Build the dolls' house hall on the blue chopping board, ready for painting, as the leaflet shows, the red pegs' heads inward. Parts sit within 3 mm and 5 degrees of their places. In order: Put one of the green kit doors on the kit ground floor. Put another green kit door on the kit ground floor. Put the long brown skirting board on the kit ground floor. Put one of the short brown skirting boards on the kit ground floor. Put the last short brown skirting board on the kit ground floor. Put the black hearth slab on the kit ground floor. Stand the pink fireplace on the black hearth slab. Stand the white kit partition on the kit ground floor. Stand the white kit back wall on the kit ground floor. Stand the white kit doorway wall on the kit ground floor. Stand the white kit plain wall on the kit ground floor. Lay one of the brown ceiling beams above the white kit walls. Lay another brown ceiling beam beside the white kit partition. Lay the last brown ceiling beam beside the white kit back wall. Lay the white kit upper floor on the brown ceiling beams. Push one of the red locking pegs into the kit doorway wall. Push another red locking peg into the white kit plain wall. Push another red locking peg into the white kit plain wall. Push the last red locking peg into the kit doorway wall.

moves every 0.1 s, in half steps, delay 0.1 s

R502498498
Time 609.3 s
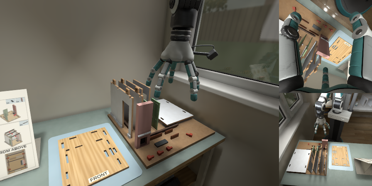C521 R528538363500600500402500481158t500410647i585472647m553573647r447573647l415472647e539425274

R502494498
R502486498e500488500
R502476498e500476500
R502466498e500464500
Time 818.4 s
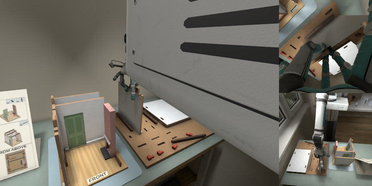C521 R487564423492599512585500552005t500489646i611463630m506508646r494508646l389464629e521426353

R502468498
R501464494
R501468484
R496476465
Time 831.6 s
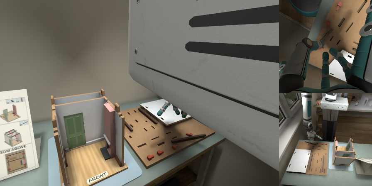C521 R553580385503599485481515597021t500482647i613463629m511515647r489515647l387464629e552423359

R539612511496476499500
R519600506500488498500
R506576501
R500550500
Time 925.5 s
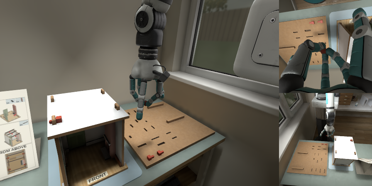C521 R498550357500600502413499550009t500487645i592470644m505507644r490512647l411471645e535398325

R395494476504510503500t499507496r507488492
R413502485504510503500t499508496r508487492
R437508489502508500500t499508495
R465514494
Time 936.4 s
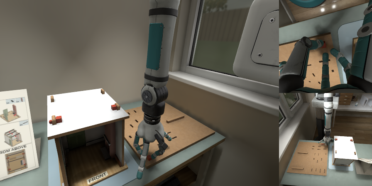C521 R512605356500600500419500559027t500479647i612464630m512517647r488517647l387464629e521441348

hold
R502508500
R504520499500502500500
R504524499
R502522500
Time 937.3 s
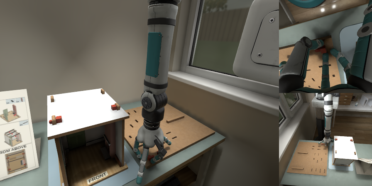C521 R512611356500600500420500559027t500479647i612464630m512517647r488517647l387464629e520446349

Rt500504500m498497500r502497500
Rt500506500m497496500r503496500
Rt500506500m497495500r503495500
Rt500505500m497495500r503495500
Rt500507497m497495497r504495497l501500501
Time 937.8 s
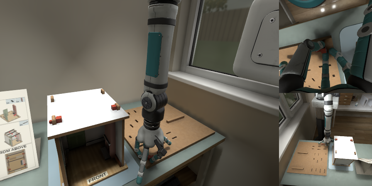C521 R512610356500600500420500559016t500485647i612464630m509513647r490513647l387464629e520446349

Rt500511493i497501503m495493494r506492494l506502505
Rt500506496i492502507m497497497r503494496
Rt500502499m500501501r501495498l506502505
Rt500505497m499499500r503491495l506502505
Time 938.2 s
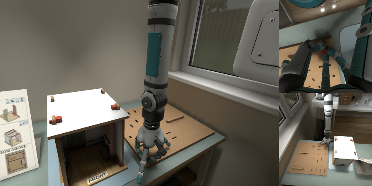C521 R512611356500600500420500559011t500487646i607465634m507509644r492514647l392465633e520446349

Rt500511494i497501502m496495497r506488493l506502505
Rt500512493i497501502m495494495l506502504
R502492500i497501502m496495497r507488493l506502504
R502478500t500510494i495502503m497497498l507502504
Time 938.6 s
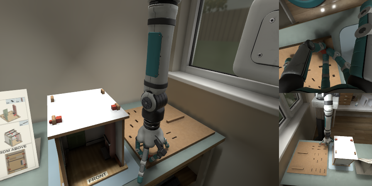C521 R512610356500600500420500559009t500488645i602467638m506507643r491513647l400468639e520446349

R502458498t500506497i494502504m499500500r504490495l507502504
R502436498i494502503l507502504
R502414500i495502503l506502503
R500394502i496501502m498500499r504491495
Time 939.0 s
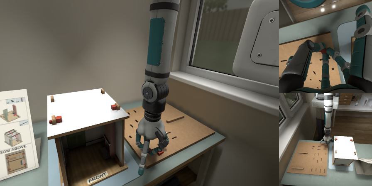C521 R512600356500600500420500559010t500487646i595469642m506507644r491513647l407470643e521438347

R495382503i496501502l503501501
R489376506t500508496m497499499r505490494
R478374512t500508495i497501501m497499498r506489493
R466378521i497501501
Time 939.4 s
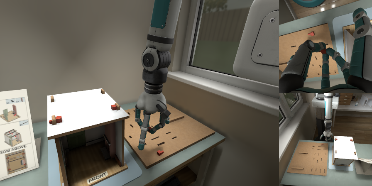C521 R509571357500600501420499559009t500487646i591470644m506508644r491513647l411471645e531410337

R453390528r505489494
R437406538t500509495m496498498r506488493
R421426545t500511494r507487492
R410448554m495497498
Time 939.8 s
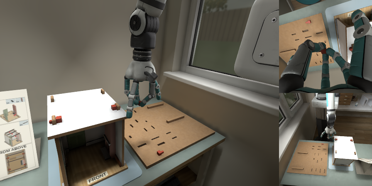C521 R498552364500600501420499559009t500487646i589471645m505507643r491513646l411471645e536401331

R401466558m495497497
R395474559502498500500t500506496m498500499r505490494
R393480557t500506497m498501500
R397484553504498501500
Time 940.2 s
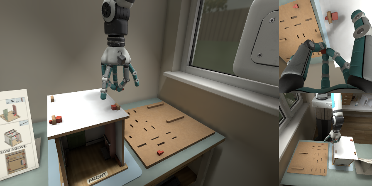C521 R475545376500600501419500559009t500487646i589471645m505507643r491513646l411471645e531406332

R409492543506498501500t500507496m497500499
R424500530506498503500
R444516519504498503500t500508496m497499498r505489494
R464536510504498501500m497498498
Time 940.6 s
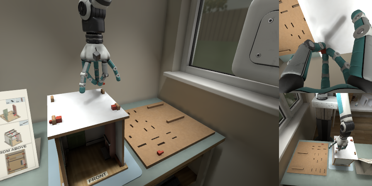C521 R456544385500600504418498558009t500487646i589471645m505508644r491513646l411471645e522417334

R481544505t499509495r506488493
R494538501
R502522500t499509495
R504508499
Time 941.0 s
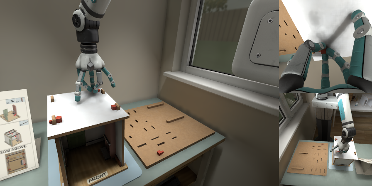C521 R452553386500600505418498557009t500487646i589471645m505508643r490512646l411471645e517427336

hold
hold
hold
R504500501
R504502501
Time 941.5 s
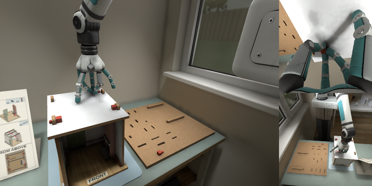C521 R452554386500600505418497557009t500487646i589471645m505508643r490512646l411471645e517427336

R506504501
R508504501
R510502502t499508496m498499499r507488493
R511500504
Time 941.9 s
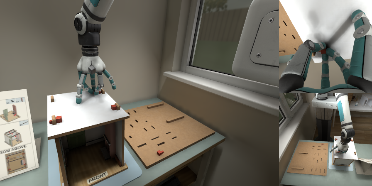C521 R452555387500600505418497557009t500487646i589471645m505508643r490512646l411471645e517428337

R511498504t499509495r508488492
R511498504
R513498504t499508496
R513498504
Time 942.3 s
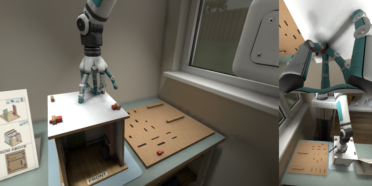C521 R454555388500600505418497557009t500487646i590471645m505508644r491512646l411471645e518427337

R511498504
R511498506
R511498504t499507496m499499499r507489493
hold
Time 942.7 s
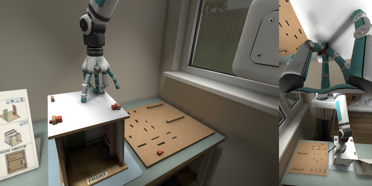C521 R456555389500600505418497557009t500487646i590471645m505508644r491512646l411471645e519427338

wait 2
Rt499505497m499500499r505491495
R502496500t500502499i499500500m499500500r501497499
Rt500499500i500501500m500501500r500501500
R502496498i501500500r500501500
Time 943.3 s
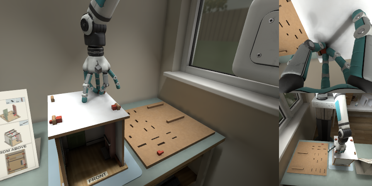C521 R457555389500600505418497557010t500486646i589471645m506508643r491513647l411471645e519426338

R502494498t500499500i501500500m501501500
Rm501501500r499501499
Rt500497499i499500500m503503500r498502499
Rt500496499r497503499
